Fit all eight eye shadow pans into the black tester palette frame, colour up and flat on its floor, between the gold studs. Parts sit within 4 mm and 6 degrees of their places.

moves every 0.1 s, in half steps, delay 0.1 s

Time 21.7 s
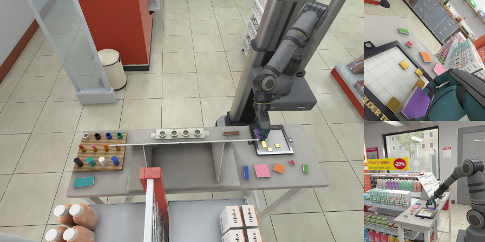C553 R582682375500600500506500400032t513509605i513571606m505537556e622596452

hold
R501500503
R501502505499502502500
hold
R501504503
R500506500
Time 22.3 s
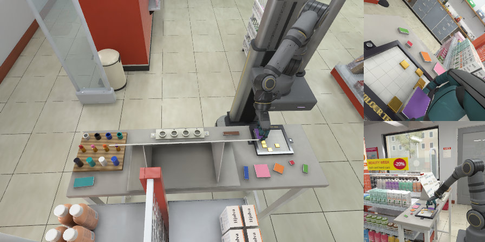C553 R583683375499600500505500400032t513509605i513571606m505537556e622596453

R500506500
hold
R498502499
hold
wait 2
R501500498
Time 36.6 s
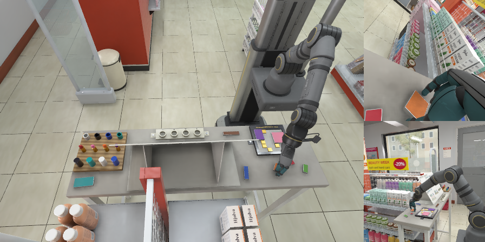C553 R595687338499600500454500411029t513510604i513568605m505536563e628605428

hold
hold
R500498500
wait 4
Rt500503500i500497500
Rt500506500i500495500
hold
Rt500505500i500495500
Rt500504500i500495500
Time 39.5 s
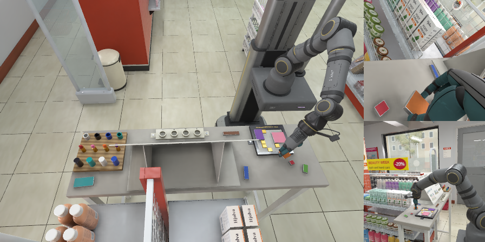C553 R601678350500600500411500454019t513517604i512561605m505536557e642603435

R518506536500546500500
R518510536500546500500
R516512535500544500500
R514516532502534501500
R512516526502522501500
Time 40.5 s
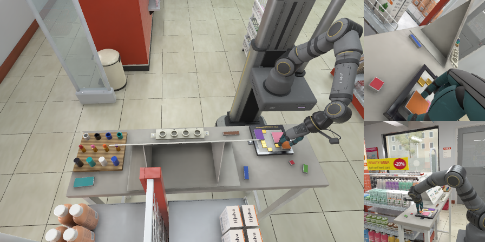C553 R606681361500600500400500494019t513517604i512561605m505536557e649604436

R501502498
R503502499500498500500
R503504499
hold
R500504500
R500506500
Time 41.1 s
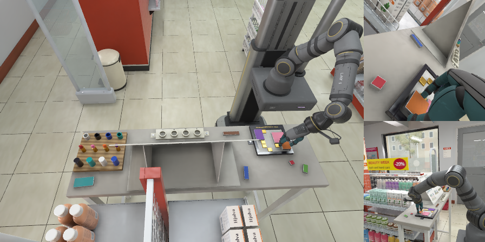C553 R606682361500600500400500493019t513517604i512561605m505536557e649604436

R500508500
R498508499
hold
hold
hold
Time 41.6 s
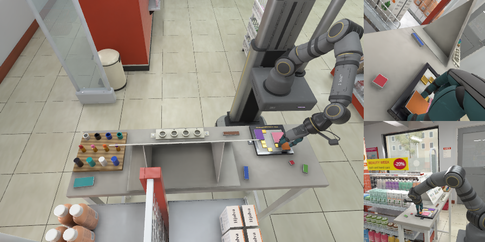C553 R606684361500600500400500493019t513517604i512561605m505536557e649605435

Rt499504500i501496500
Rt500501500i500499500
Rt500499500i500501500
Rt500498500i500501500
Rt500498500i500502500
Rt500497500i500502500
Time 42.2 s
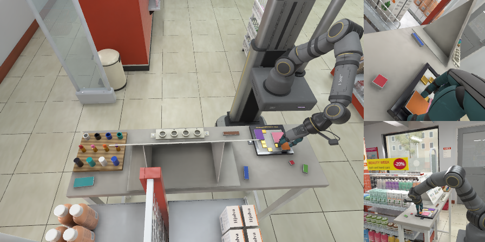C553 R606684361500600500400500493021t513516604i512563605m505536557e649605435

Rt500496500i500503500
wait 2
Rm500500501
Rm500500502
hold
Rm500500502
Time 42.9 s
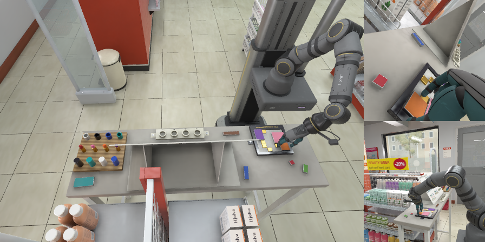C553 R606684361500600500400500493027t513512604i512566605m505536559e649605435

Ri500501500m500500502
Rm500500503
hold
R498496499t500503500i500497500
R497482498t500505500i500495500
R488466493t500505500i500495500
R466460479500504500500t500505500i500495500
R440466464500508500500t500501500i500499500
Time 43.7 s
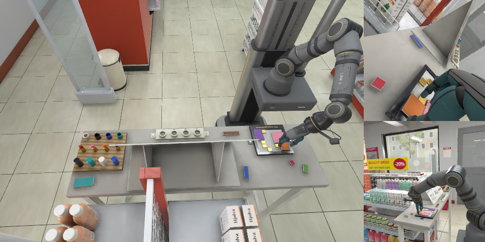C553 R606681360500600500400500493021t513515605i512562605m505536562e649604436

R417478448500510500500t500509498i501491498m500500499
R402490438500510500500t500501500i500499500m500500501
R393496433500510500500t501505499i501494499m500501500
R389500433499510502500t501512497i501488497m500500498
R390500431499512502500t500499500i500502500m500500501
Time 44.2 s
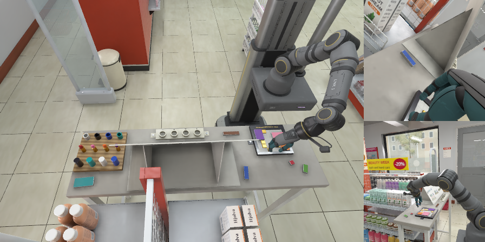C553 R589676350500600501400500500014t513521604i513557605m505536562e644611423

R391500432499512502500i499506501m500500501
R400508437498510499500
R413516447498508499500t500496501
R440528464
R466534479
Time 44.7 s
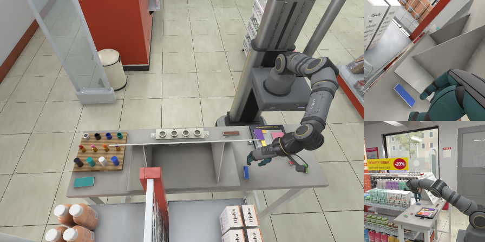C553 R566677336500600501400500508015t513520604i513559605m505537562e627628406

R486526492
R495512497
hold
hold
R498512499
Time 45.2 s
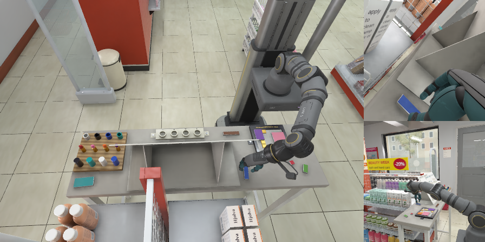C553 R562682333500600500400500509016t513519604i513559605m505537562e622634404

R498522499
R498528499500502500500
R500522500
R500514500
hold
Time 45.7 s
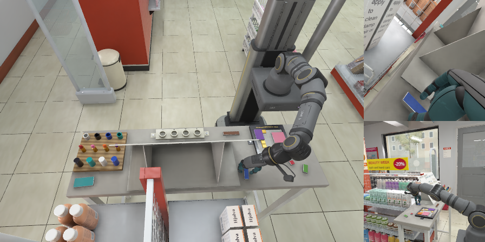C553 R562686333500600500401500510016t513519604i513559605m505537562e623635403

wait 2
Rt500503500i500498500
Rt500505500i500496500
Rt500505500
Rt500505500i500496500
Rt500504500i500496500
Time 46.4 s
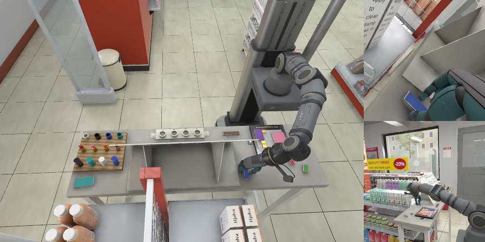C553 R562687333500600500401500510011t513523604i513556605m505537562e623635403

Rt500504500i500496500
Rt500504500i501496500
Rt500502499i500497499
R500498500t500504499i501496499m500500497
R500486500t500506498i500494498
R504472505
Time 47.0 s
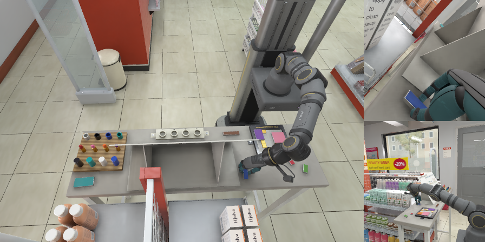C553 R562687333500600500401500510006t513526605i513553605m505537562e623635403

R515456518500496500500m500500497
R532450536500494500500
R554458558500490500500
R570472577500488500500
R575488589502484501500
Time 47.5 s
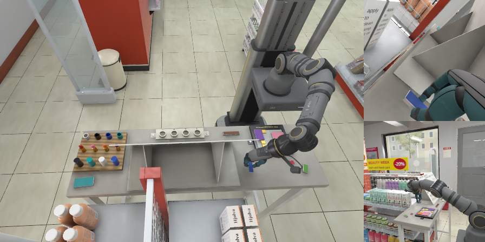C553 R567679338500600500400500507005t513527604i513553605m505537558e629625408

R570498593502484501500
R552508588503486499500
R536516580501490498500
R519522558501494498500
R509522536
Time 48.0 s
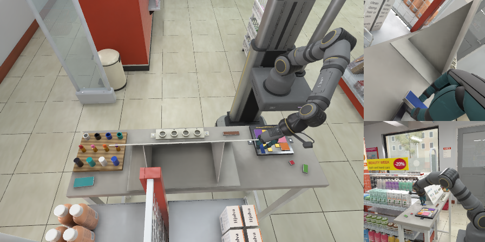C553 R580678357499600500400499496005t513527604i513553605m505537558e641607427

R502516515503498499500
hold
hold
hold
hold
R501502498500502500500
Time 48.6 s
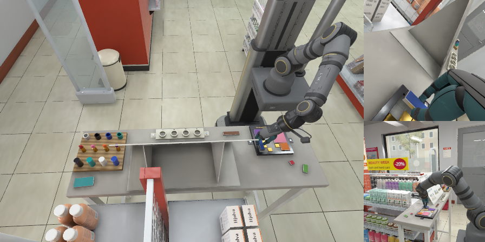C553 R581681362500600500400500494005t513527604i513553605m505537558e642605430

R503502499500504500500
R503504499
hold
R500504500
R500506500
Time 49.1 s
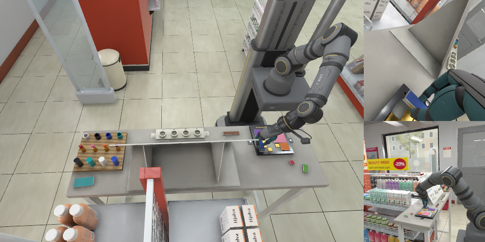C553 R582682362500600500400500496005t513527604i513553605m505537558e642606429

R500508500
R498508499
hold
hold
R500500500
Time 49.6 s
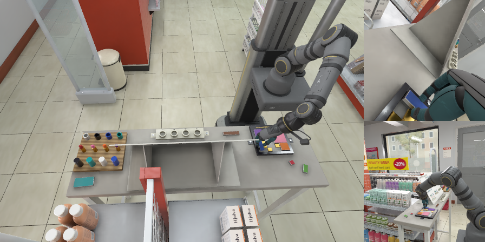C553 R582683362500600500400500496005t513527604i513553605m505537558e643606429

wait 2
Rt500503500i500497500
Rt500501500i500499500
Rt500499500i500501500
Rt500498500i500502500
Rt500498500i500502500
Rt500497500i500503500
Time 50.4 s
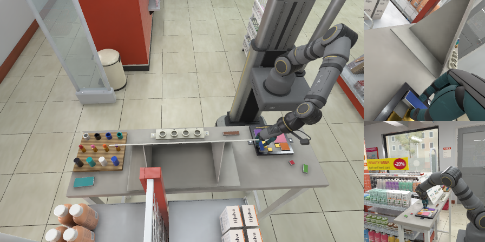C553 R582683362500600500400500496008t513525605i513554606m505537557e643606429

hold
Rt500497500m500500502
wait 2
Rm500500502
hold
Rm500500502
Rm500500502
